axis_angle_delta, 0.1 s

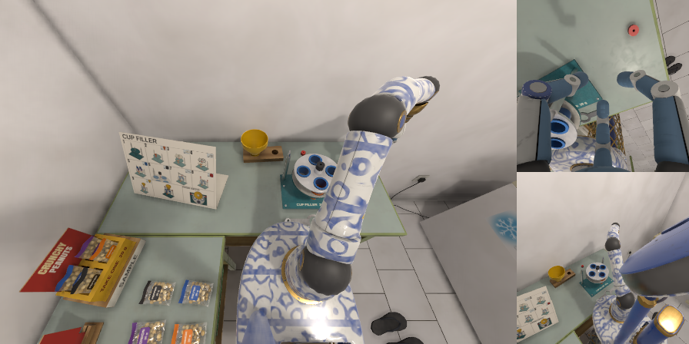R 506 -326 222, 0 1 -100, -85 -53 -1, 41, tips 0 -29 147, 25 14 147, -24 14 147. Base. Camera 12 151 757, 57 1 -82, 1 -100 0

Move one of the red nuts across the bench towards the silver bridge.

position: 0.1 -3.6 -5.1; rotation: -0.59 -0.53 -0.60 0.9; gripper: 4.1; thumb: 0.0 0.0 0.0; index: 0.0 0.1 0.0; middle: 0.0 0.1 0.0
base: 0.0 0.0 0.0
